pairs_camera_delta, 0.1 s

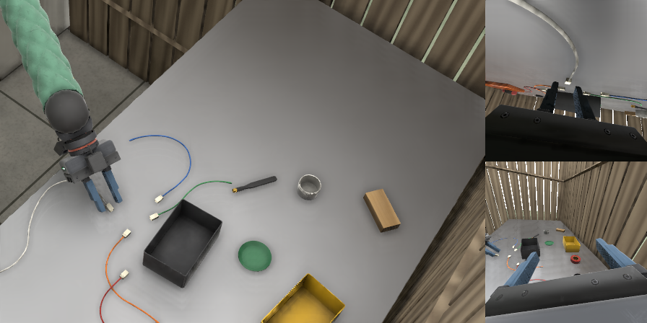R -225 343 1142, 78 -39 50, 63 48 -61, 110. L -282 85 1571, 35 89 28, 77 -45 45, 30. Camera 1405, 16 -55 -82

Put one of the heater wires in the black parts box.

R: position x=+0 y=+0 z=+0 rotation rx=+0.0 ry=+0.1 rz=-0.1 | L: position x=+0 y=+4 z=+6 rotation rx=+0.5 ry=-0.1 rz=+0.2 grip=-30
